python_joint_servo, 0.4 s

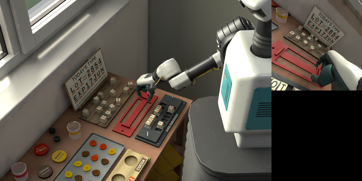R joints -39 48 106 -1 -42 71, 277 -476 72, 1 -1 -100, 85 -53 1, 15, tips 15 25 125, 16 68 126, 6 42 73, -10 40 64, -22 40 58. Torso joints 411. Base. Camera 333 821 1275, -1 -74 -67, -100 2 -1
arm.servo_j([-0.673, 0.834, 1.848, -0.013, -0.734, 1.247])
arm.gripper.move(0.015)
arm.move_thumb(0.015, 0.025, 0.125)
arm.move_index(0.016, 0.068, 0.126)
arm.move_middle(0.006, 0.042, 0.073)
arm.move_ring(-0.010, 0.040, 0.064)
arm.move_little(-0.022, 0.040, 0.058)
torso.move(0.411)
base.move(0.000, 0.000, 0.000)

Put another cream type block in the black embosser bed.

arm.servo_j([-0.301, 0.741, 1.622, 0.205, -0.821, 0.904])
arm.move_index(0.015, 0.068, 0.126)
arm.move_middle(0.006, 0.043, 0.074)
arm.move_ring(-0.010, 0.040, 0.066)
arm.move_little(-0.021, 0.039, 0.060)
